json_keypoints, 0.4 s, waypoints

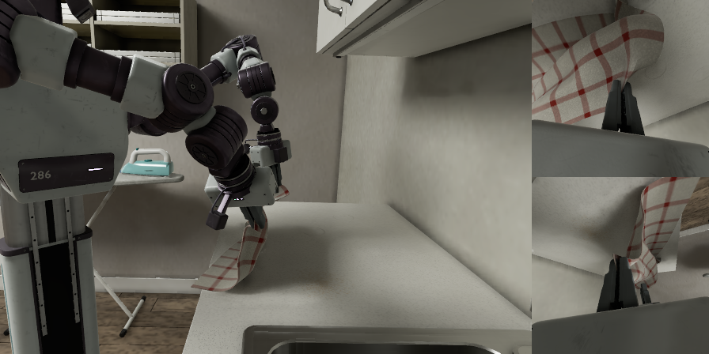R 476 221 145, -16 59 -79, -87 -46 -16, 2. L 310 453 136, 10 15 -98, 4 99 15, 3. Camera 920 -232 376, -68 71 -21, 72 70 3
{"right": {"points": [496.0, 150.1, 240.1, 485.8, 225.6, 146.7, 466.7, 215.5, 143.2]}, "left": {"points": [298.1, 435.3, 253.7, 310.4, 464.0, 137.3, 309.6, 441.6, 133.9]}}

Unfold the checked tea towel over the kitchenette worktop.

{"right": {"points": [540.3, 197.4, 185.2, 531.0, 273.0, 92.0, 513.4, 263.9, 88.5]}, "left": {"points": [326.4, 462.1, 191.8, 342.6, 510.5, 82.7, 344.4, 491.6, 76.4]}}
